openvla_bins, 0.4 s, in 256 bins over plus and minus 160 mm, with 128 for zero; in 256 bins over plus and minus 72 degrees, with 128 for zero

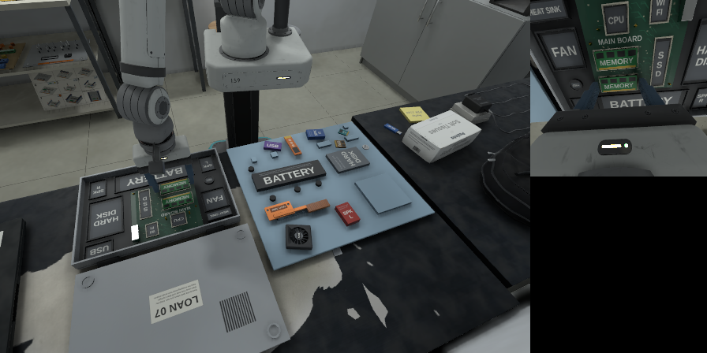R -223 15 639, -3 65 76, -94 24 -24, 73. Base. Camera 536, 3 -65 -76

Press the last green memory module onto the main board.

128 127 128 128 128 128 102 128 128 128
